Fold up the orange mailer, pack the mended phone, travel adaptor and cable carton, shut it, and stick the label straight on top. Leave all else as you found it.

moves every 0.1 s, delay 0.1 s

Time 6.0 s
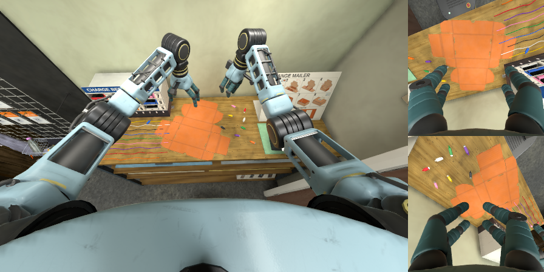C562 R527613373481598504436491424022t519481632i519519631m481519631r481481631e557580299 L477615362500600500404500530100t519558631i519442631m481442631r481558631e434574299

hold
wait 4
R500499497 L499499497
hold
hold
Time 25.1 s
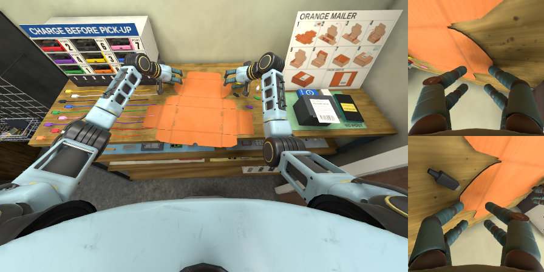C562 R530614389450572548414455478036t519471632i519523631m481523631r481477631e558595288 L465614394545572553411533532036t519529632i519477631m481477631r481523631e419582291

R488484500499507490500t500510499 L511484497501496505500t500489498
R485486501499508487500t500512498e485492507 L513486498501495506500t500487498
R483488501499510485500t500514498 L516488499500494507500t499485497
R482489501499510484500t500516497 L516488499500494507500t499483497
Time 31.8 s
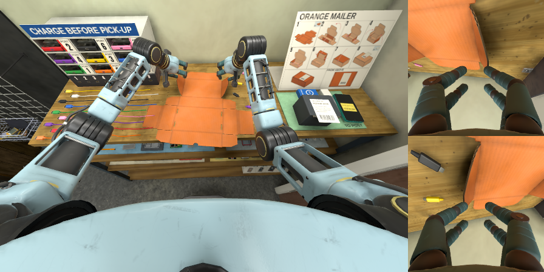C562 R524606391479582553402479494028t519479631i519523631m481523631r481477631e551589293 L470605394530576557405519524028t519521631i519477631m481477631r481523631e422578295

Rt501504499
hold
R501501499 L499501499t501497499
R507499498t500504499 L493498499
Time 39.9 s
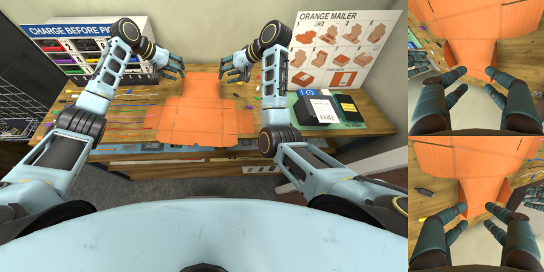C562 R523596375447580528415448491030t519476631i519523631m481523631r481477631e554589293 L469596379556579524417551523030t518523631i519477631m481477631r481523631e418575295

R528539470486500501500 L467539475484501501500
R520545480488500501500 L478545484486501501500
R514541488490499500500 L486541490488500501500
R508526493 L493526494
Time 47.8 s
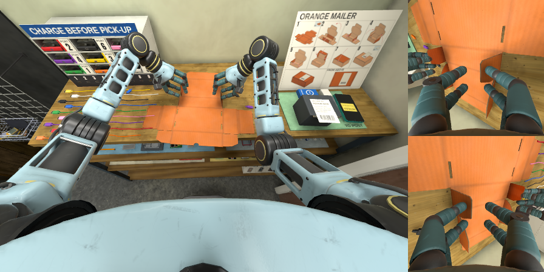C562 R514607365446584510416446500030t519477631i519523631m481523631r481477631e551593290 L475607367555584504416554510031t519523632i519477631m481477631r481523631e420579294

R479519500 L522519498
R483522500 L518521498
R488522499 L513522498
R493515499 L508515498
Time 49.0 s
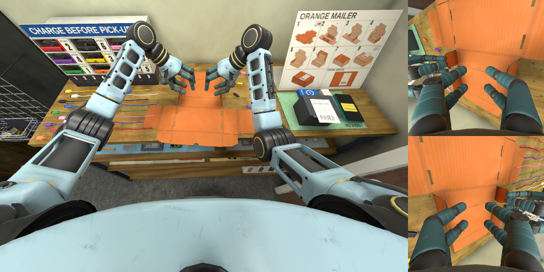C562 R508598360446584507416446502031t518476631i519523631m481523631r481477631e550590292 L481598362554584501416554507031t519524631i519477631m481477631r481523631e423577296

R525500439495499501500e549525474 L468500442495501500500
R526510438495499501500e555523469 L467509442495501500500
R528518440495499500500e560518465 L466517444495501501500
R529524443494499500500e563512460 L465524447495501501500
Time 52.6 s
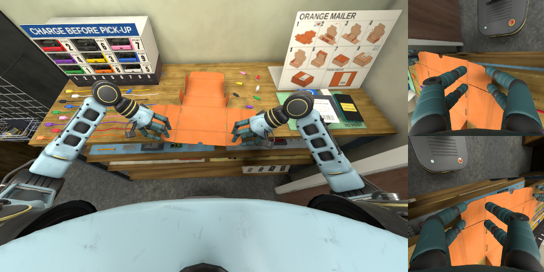C562 R533616312445584497417446511030t518477631i519523631m481523631r481473632e600599254 L459616318553584489415553502031t519523631i519477631m481477631r481530633e392590260

R505491499r500510498 L511491502r500490498
R500490499r500511498 L509490500500501500500r500488498
R494488499499500497500r500511498 L508488499500501503500r500486497
R491487499499499493500r500512497e500493523 L510487498501501507500r500485497
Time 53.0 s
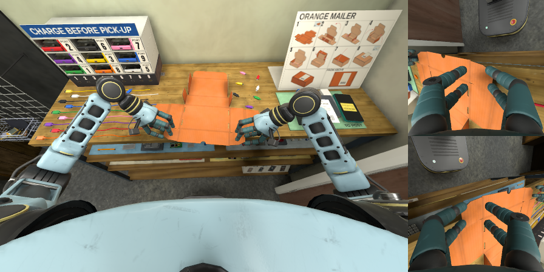C562 R536613312446584498416447512030t518477631i519523631m481523631r481473632e602598254 L462614319552584488415553503031t519523631i519477631m481477631r481531633e395591264

R488487500499499488500r500513497e500487534 L513487497501502512500r500483496e507491523
R485488500498498484500r500514497e499482542 L516488497501502515500r500482496e508485530
R483490500498498482500r500515497e493480548 L518489497501503518500r500481495e511480534
R482491500498497482500e488480547 L519491497502502518500r500480495e513480535
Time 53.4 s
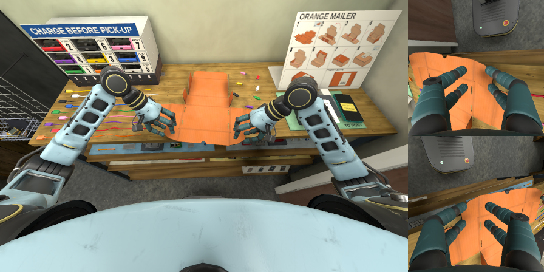C561 R533609313457590496410458512030t518477631i519523631m481523631r481473632e602594264 L465609319541591489409542504031t519523631i519477631m481477631r481530632e397588271

R486494500499498487500r500516496e490484534 L515494497501502513500r500479495e510483526
R491497500e496488519 L510497498r500479495e504488515
R496500500
Rr500511498
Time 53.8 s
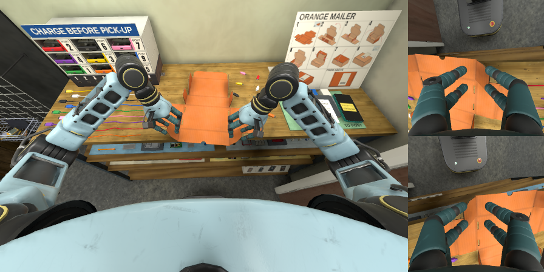C561 R529606313475597495404475511030t518477631i519523631m481523631r481479630e599588277 L469606319524597490403524506031t519523631i519477631m481477631r481522630e400582280

Rr500507499
Rr500503501 Lr500499502
Rr500499502 Lr500506504
Rr500496503 Lr500511506
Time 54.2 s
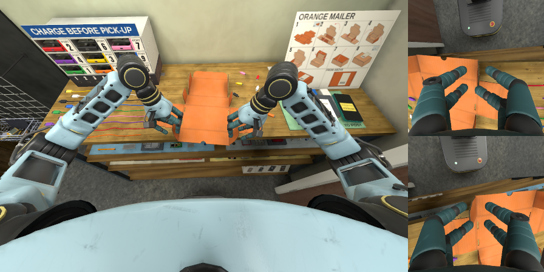C561 R529606313474597495404475511030t518477631i519523631m481523631r481488628e599587277 L469606319524597490403525506031t519523631i519477631m481477631r481505624e399581281

R498502500r500494503 L500502500r500515507
R499497501r500492503e503495503 L500497500r500518507e497494502
R501492501r500493503e507487506 L498492499r500520507e493487504
R509493500r500495502e516481501 L492494499r500518506e487483500
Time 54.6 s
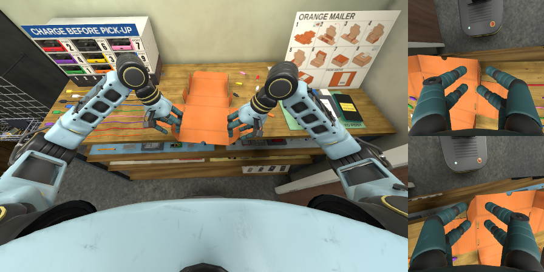C561 R529606313474596495404475511030t518477631i519523631m481523631r481481630e599587278 L469605319525596490403525506031t519523631i519477631m481477631r481512628e399580281

R518498498r500497500e525478491 L483499500500500499500r500508502e482486492
R525508496500500508500e534481471 L475508499500500493500r500500499
R528516496501501516500 L472516500499499485500r500496498
R523526496502501522500 L476526501498498479500
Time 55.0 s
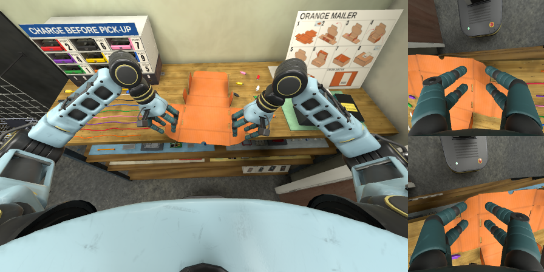C562 R533605312472596494404473511030t518477631i519523631m481523631r481477632e607580274 L465605318527596489404527506031t519523631i519477631m481477631r481527633e393576278

R516532497502501523500 L484532501498497477500
R504527499502501518500 L495527500499497482500
R495516500502501511500 L505516499499498488500
R490502501 L510503499
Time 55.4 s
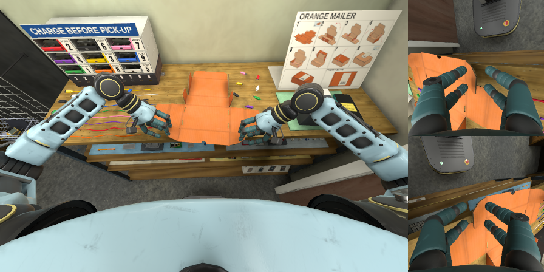C561 R539614312449586496414450511030t518477631i519523631m481523631r481477631e617577258 L459614319549586488413550503031t519523631i519477631m481477631r481523631e386578266

R491493500 L510493498
R489485500 L511485498
R486481500 L513481497
R482481500 L517481497
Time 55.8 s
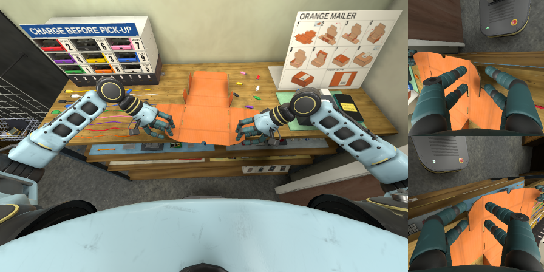C562 R536613312446584497416446511030t518477631i519523631m481523631r481477631e617578258 L463613318553584488416554502031t519523631i519477631m481477631r481523631e386579265

R480483500 L520483497
R478487501500500501500 L522487497
R477490501 L524490497
R474495501 L526495497
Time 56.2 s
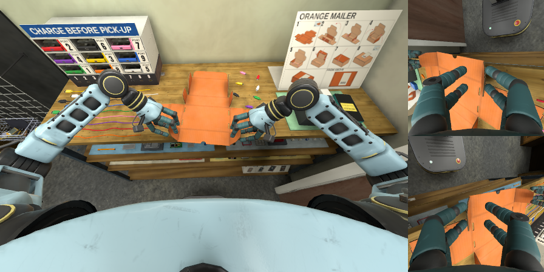C562 R529607313446584497416446511030t518477631i519523631m481523631r481476631e613581263 L469608318553584488416554502031t519523631i519477631m481477631r481524631e389579270

R471499501r500501500 L529499497
R470504501 L529505496r500499500
R471509501 L528509496
R475514501 L525514497
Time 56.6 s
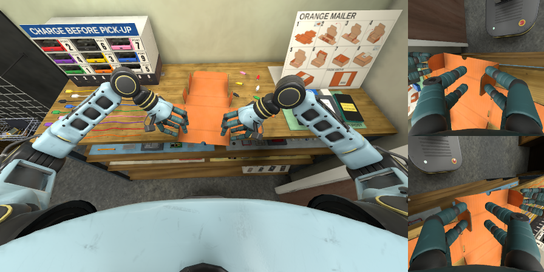C562 R520607314445584497417446512030t518477631i519523631m481523631r481476631e607585270 L478607317553584488416554502031t519523631i519477631m481477631r481523631e394582274

R478519501r500501499 L522518497
R483522500 L518522498
R487522500r500501500 L514522498
R492516500 L508517498
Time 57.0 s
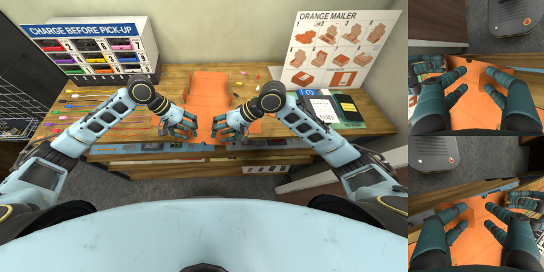C562 R512612314445584497417446511030t518477631i519523631m481523631r481477631e601589272 L486613316553584488416554502031t519523631i519477631m481477631r481523631e399585276

R496507499t500495500i500505500m500505500r500495500 L504508498t500505500i500495500m500495500r500505500
R497491499501500500500t500487500i500512500m500513500r500483501 L503491498501500499500t500512500i500488500m500487500r500518501
R496474500502500500500t500487500r500479501 L504474498502500499500m500488500r500522502
R495454500503500500500t500489500r500479501 L505454499504500499500t500509500r500522501
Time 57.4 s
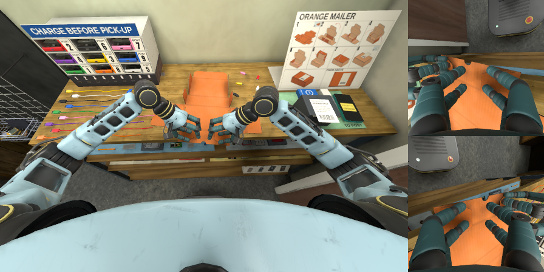C561 R510615315445584497417446511038t518473631i519527631m481527631r481477630e600591273 L488615316553584489416554503039t519528631i519472631m481473631r481522629e400586277

R496442500505500500500t500497500r500486500 L504442499505500500500t500503500r500515500
R508447507505500500500 L493447509505500500500r500506500
R525460518505500500500r500503500 L479460522505500500500r500496500
R540478528505500499500r500507500 L465478534505501499500r500493500
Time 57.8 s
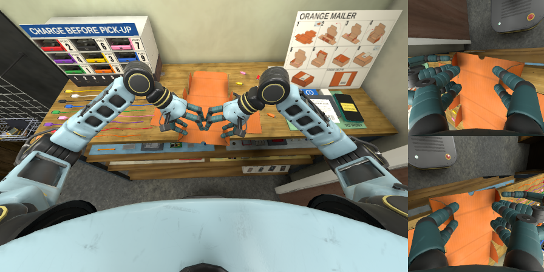C562 R510599315446584502417446509055t518464631i519535631m481535631r481457631e598586279 L489599317554584493416554505055t519536631i519465631m481465631r481544631e401582281

R549492533505500499500r500508500 L457492541505501499500r500493500
R553503533505500499500 L453503542505500499500
R555510532506500500500 L451510540505500500500
R555519527506500500500 L451519536506499500500
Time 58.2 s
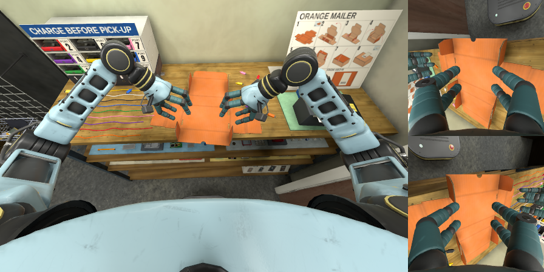C562 R524594326446584506416446506054t518464631i519535631m481536631r481463631e605581276 L476594330555584497417555509055t519536631i519465631m481465631r481537631e397577280

R555526523506500499500 L450527531506500500500
R554532519506500499500 L450533528506500500500
R552534517506500499500 L451535526506500500500
R545532514505500499500 L457532522505499501500
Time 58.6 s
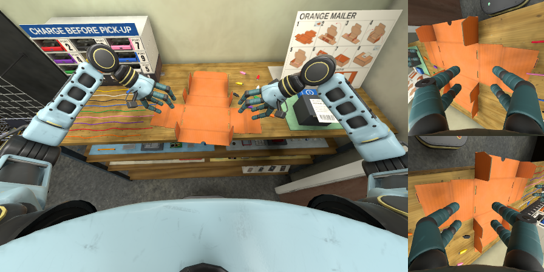C562 R543602335446583511416445502054t518464631i519535631m481536631r481464631e612579267 L459602341555583502417555512055t519536631i519465631m481465631r481536631e392577276

R537526511504500499500 L465526517505499501500
R524516507 L477517510
hold
R504502500501501499500 L496503501
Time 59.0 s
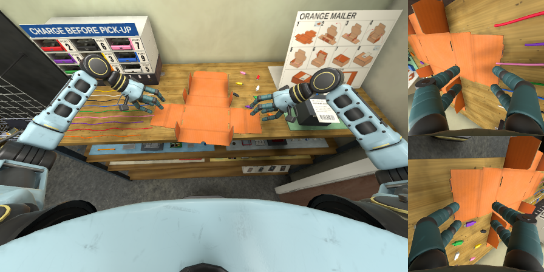C562 R556611339446583515416445499054t518464631i519535631m481536631r481464631e615578261 L447611348555583507417554515055t519536631i519465631m481465631r481536631e391578273

hold
L500500499500500500500
hold
R499504499 L501504502
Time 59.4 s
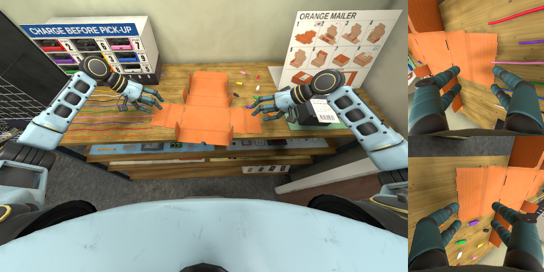C562 R557612340447583516416446499054t518464631i519535631m481536631r481464631e616577261 L446612349555583507417553515055t519536631i519465631m481465631r481536631e391578273

R498512499 L501512507
R498516499 L502516510
R498513499 L502512508
R496506499 L504505503
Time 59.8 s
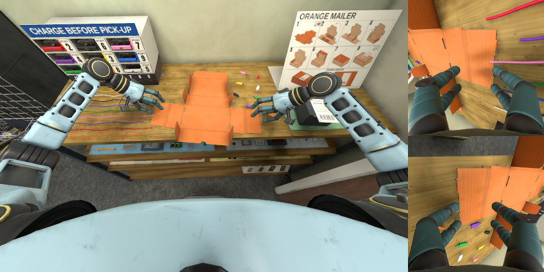C562 R557615340447583516416446499054t518464631i519535631m481536631r481464631e615578260 L446615351555583507417554515055t519536631i519465631m481465631r481536631e392579274

R492503499 L508503500
R489502500 L510502500
R490502501 L509502500t499503501
R493501500t500497501 L507501499
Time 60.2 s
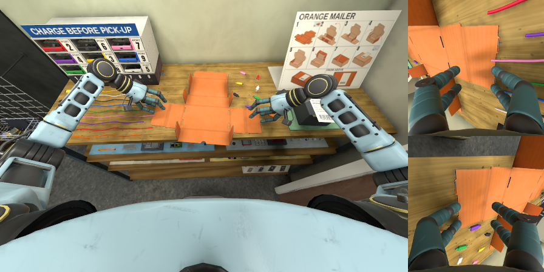C561 R556616340447583516415447499052t518466630i519535631m481536631r481464631e615579262 L448616352554584507417553515053t519534631i519465631m481465631r481536631e394580276

R494499500500500501500 L506499499t499502501
R494496500 L506496500
R494492501 L505493500
R495490500 L505490499
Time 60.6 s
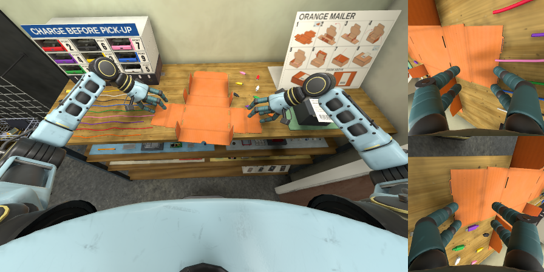C561 R554615340448584516415447499057t518462631i519535631m481536631r481464631e614579263 L449615352554584507416553514057t518538631i519465631m481465631r481536631e394580277

R495487499t501504500 L505487498t500496500
R494486498500500500500t501506500 L505486497500500500500t500494500
R492487499500501496500t500508500 L507487497501499504500t500492499e500492506
R489488500499501491500t500510500 L511488498501499509500t500490499
